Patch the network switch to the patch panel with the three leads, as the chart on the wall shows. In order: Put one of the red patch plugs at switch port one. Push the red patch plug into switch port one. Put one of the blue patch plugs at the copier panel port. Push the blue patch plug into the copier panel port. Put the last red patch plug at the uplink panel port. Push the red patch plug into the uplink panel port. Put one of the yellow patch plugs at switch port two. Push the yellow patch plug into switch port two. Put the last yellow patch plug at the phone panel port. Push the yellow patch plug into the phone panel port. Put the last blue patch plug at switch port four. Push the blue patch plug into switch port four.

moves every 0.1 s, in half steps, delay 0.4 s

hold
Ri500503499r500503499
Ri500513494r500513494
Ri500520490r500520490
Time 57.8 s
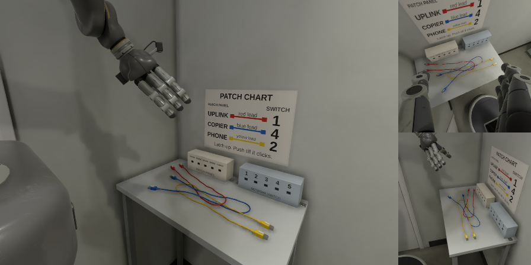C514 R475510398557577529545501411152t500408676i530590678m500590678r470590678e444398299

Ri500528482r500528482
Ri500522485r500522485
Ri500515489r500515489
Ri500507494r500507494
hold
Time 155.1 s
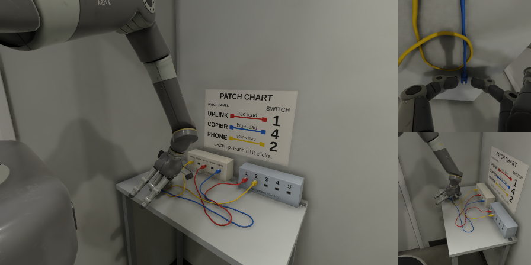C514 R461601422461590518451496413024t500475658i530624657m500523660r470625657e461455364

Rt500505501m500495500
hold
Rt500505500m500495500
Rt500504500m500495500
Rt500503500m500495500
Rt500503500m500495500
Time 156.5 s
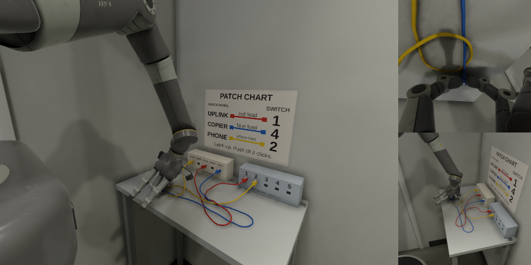C514 R461601422461590518451497413007t500482659i530625657m500513661r470625657e461455364

Ri500492506r500492506
R500502500t500506497i500492506m500491495r500492505
R500490500i500492505r500492505
R503470500i500493504r500492505
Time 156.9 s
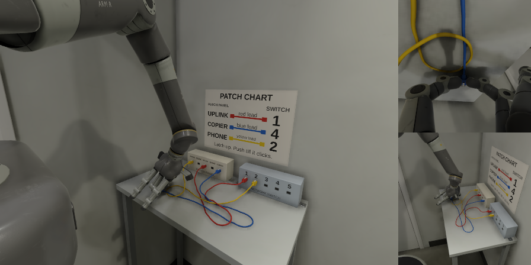C514 R461601422461590518451497413007t500482658i530618663m500513661r470618662e461455364

R510454497500506500500i500494503r500492505
R518448494500516500500i500494503r500492505
R530448491500524500500i500494503r500493504
R547454486499530502500i500494503
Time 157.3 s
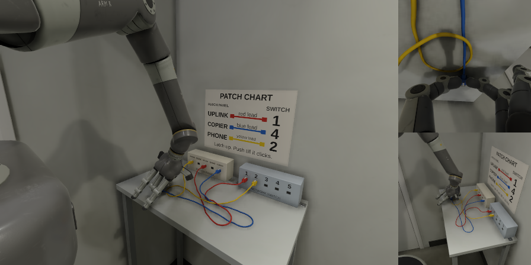C514 R461601422461590518451497413007t500482658i530609669m500513661r470608669e461455364

R560464481499536502500t500507496i500494503m500489494r500498501
R574476477500536500500t500508496m500488493r500499500
R584488474500536500500t500509495m500486492r500499500
R592498473500536500500t500510495m500485491r500499500
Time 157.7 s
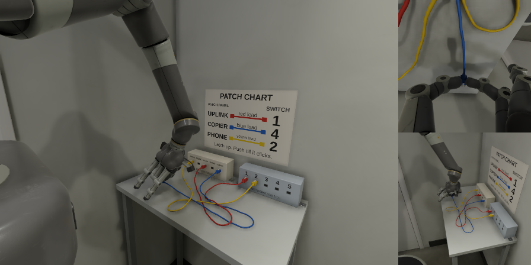C514 R465590421464590523442497419007t500482658i530601673m500513661r470599675e460445359

R593500471500536500500t500511494m500483490r500498501
R596500471498536499500
R595500470498536499500
R595500470501536498500i500499500r500499500
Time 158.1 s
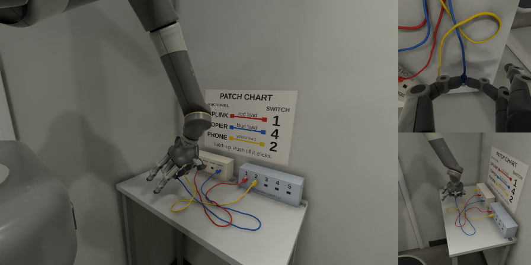C514 R481584416471590532421496438007t500482658i530596676m500513661r470597676e466439354

R596500471501536498500
R596498471500536500500
R596500471498536499500
R596500471500536497500
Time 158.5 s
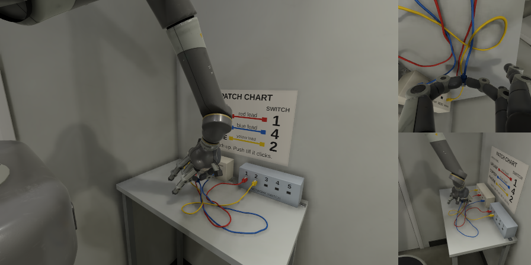C514 R503584410481590538407496463007t500482659i530595676m500512661r470595676e475438350

R596500471501538498500
R595500470500538500500
R591500472498536499500
R586502474500536497500
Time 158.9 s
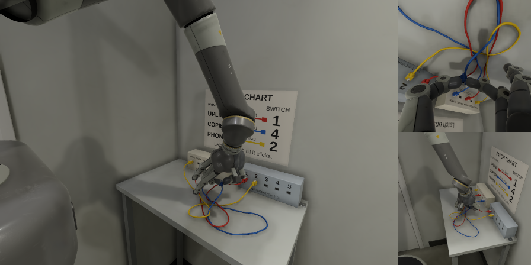C514 R525584404493590542401496490007t500482659i530594676m500512661r470594676e482439347

R580506476500536497500
R570512478500536500500
R558514487500530500500
R541516494500520497500
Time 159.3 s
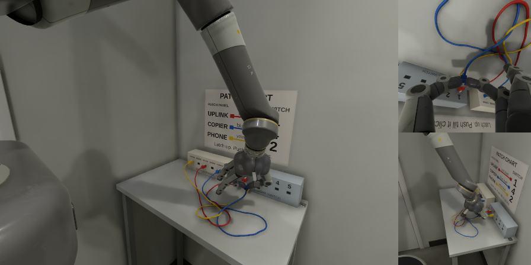C514 R546584397505591542402497519007t500482659i530594676m500512661r470594676e489442346

R526516505500512497500
R519518512
R513514513t500508495m500488493r500499500
R506506505t500507496i500499500m500489494
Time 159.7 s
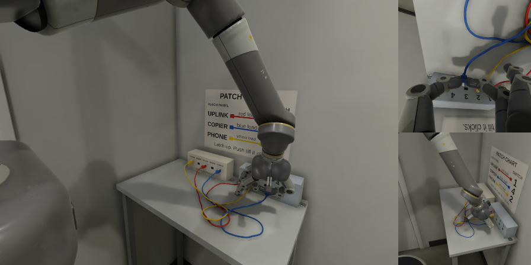C514 R562587393516591539410497544007t500482659i530594676m500512661r470594676e493447346

Rt500506497m500491496
hold
Ri500501500r500501500
hold
